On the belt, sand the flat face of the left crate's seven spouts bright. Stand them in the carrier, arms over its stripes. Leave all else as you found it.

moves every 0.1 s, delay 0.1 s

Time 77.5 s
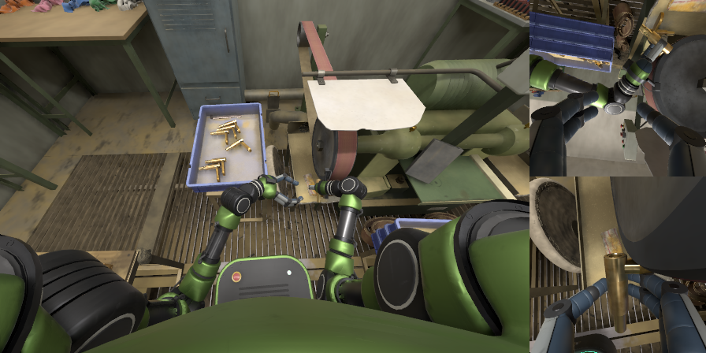C558 R566691354507587550600494497019t500481645i512517646m488517646e552655245 L528645325594535502497504600051t500535645i512466647m488466647e439655234 E496558

hold
hold
hold
hold
hold
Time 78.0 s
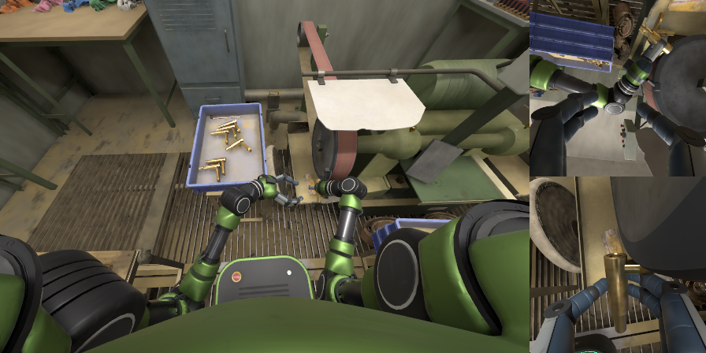C558 R566691354507587550600494497019t500481645i512517646m488517646e552655245 L528645325594535502497504600051t500535645i512466647m488466647e439655234 E496558

hold
hold
hold
hold
hold
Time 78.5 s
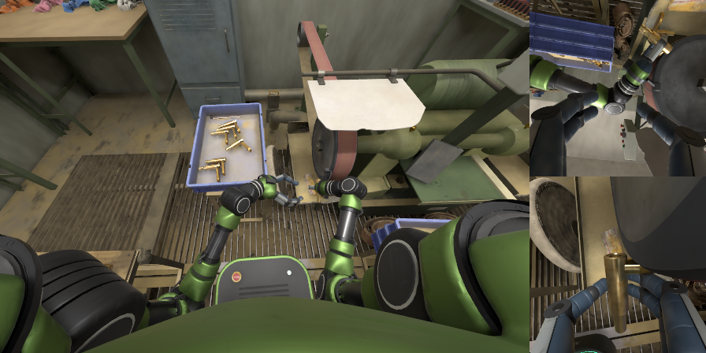C558 R566691354507587550600494497019t500481645i512517646m488517646e552655245 L528645325594535502497504600051t500535645i512466647m488466647e439655234 E496558

hold
hold
hold
hold
hold
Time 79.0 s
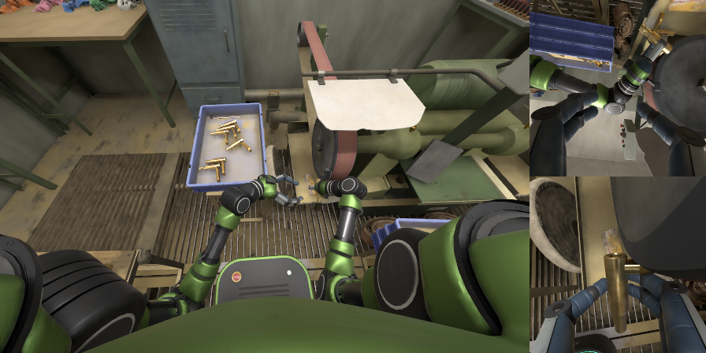C558 R566691354507587550600494497019t500481645i512517646m488517646e552655245 L528645325594535502497504600051t500535645i512466647m488466647e439655234 E496558

hold
hold
hold
hold
hold
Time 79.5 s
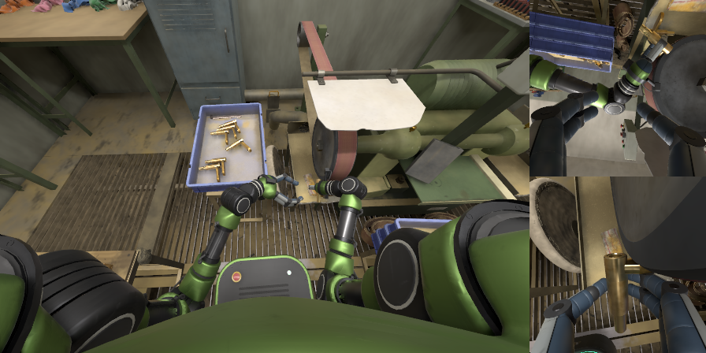C558 R566691354507587550600494497019t500481645i512517646m488517646e552655245 L528645325594535502497504600051t500535645i512466647m488466647e439655234 E496558

hold
hold
hold
hold
hold
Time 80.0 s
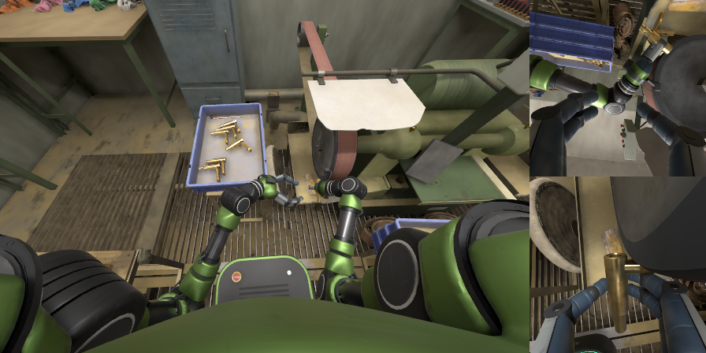C558 R566691354507587550600494497019t500481645i512517646m488517646e552655245 L528645325594535502497504600051t500535645i512466647m488466647e439655234 E496558

hold
hold
hold
hold
hold
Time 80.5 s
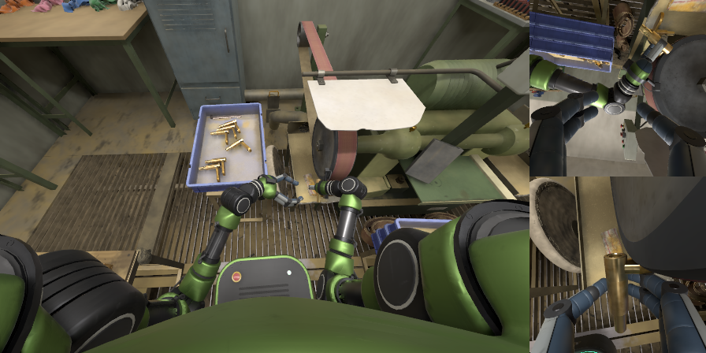C558 R566691354507587550600494497019t500481645i512517646m488517646e552655245 L528645325594535502497504600051t500535645i512466647m488466647e439655234 E496558

hold
hold
hold
hold
hold
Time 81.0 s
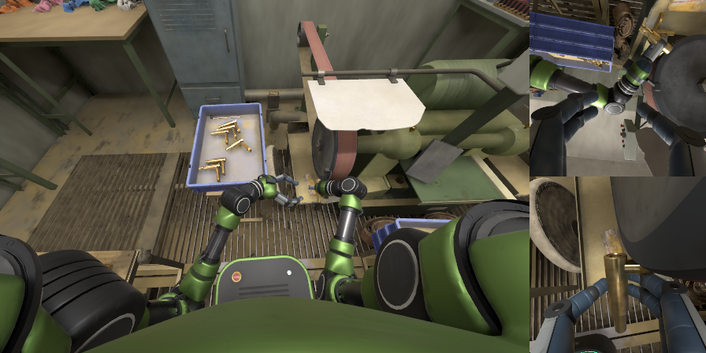C558 R566691354507587550600494497019t500481645i512517646m488517646e552655245 L528645325594535502497504600051t500535645i512466647m488466647e439655234 E496558

hold
hold
hold
hold
hold
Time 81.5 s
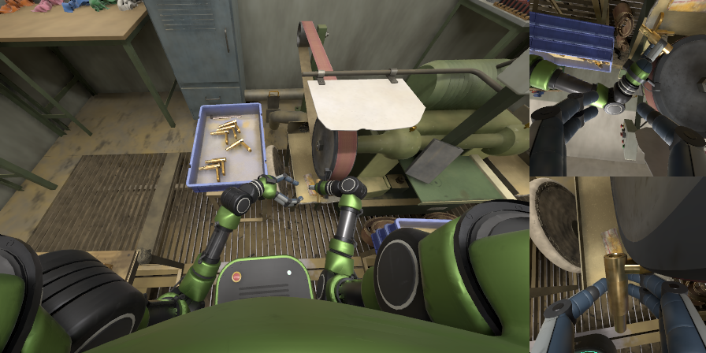C558 R566691354507587550600494497019t500481645i512517646m488517646e552655245 L528645325594535502497504600051t500535645i512466647m488466647e439655234 E496558

hold
hold
hold
hold
hold
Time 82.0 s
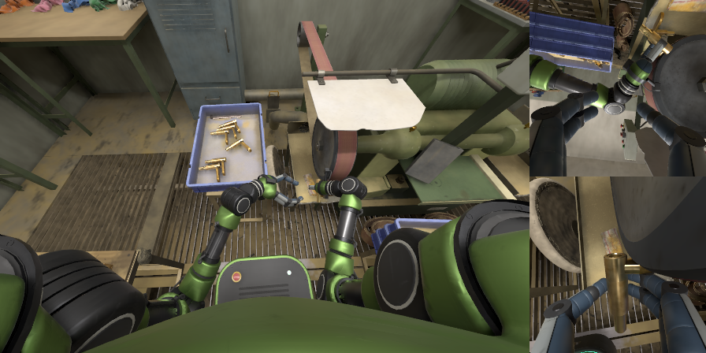C558 R566691354507587550600494497019t500481645i512517646m488517646e552655245 L528645325594535502497504600051t500535645i512466647m488466647e439655234 E496558

hold
Rt500529486m500476488
hold
hold
hold
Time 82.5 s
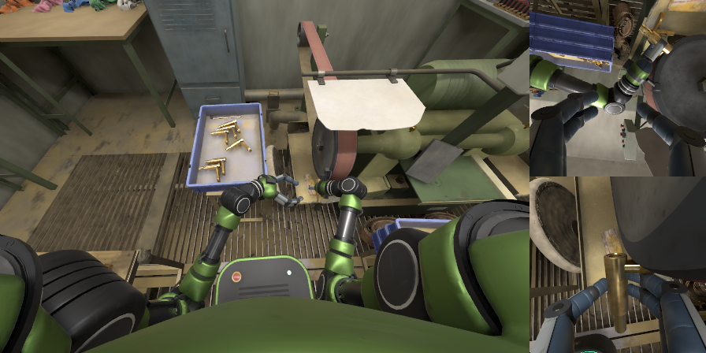C558 R566691354507587550600494497019t500481645i512517646m488517646e552655245 L528645325594535502497504600051t500535645i512466647m488466647e439655234 E496558

hold
hold
hold
hold
hold
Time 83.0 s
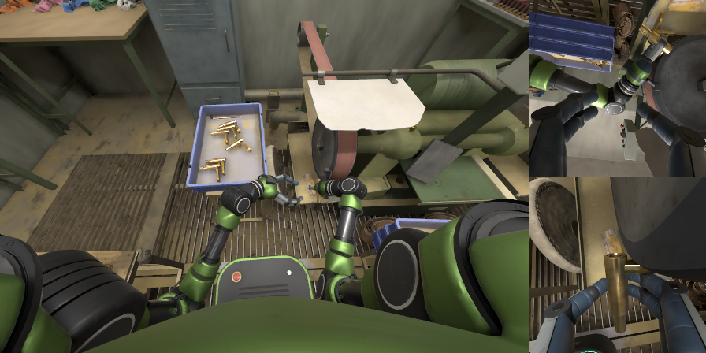C558 R566691354507587550600494497019t500481645i512517646m488517646e552655245 L528645325594535502497504600051t500535645i512466647m488466647e439655234 E496558

hold
hold
hold
hold
hold
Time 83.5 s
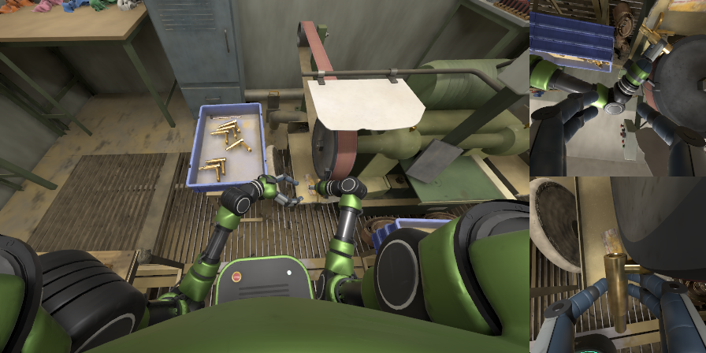C558 R566691354507587550600494497019t500481645i512517646m488517646e552655245 L528645325594535502497504600051t500535645i512466647m488466647e439655234 E496558

hold
R499496499
R499497497
R499499494
hold
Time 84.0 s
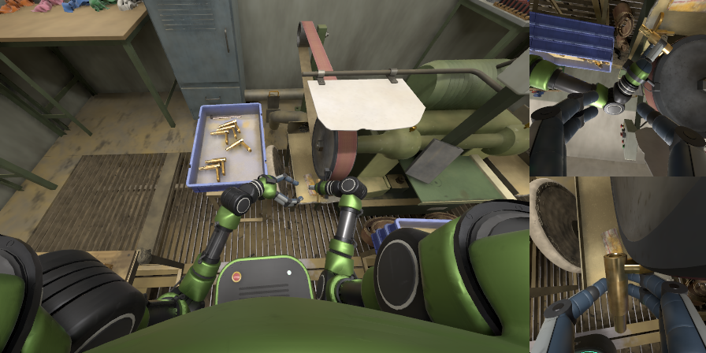C558 R566691353507586550600494497019t500481645i512517646m488517646e552655245 L528645325594535502497504600051t500535645i512466647m488466647e439655234 E496558

hold
hold
hold
hold
R494504489t500526488i500474487m500477489 L496501502502499502500
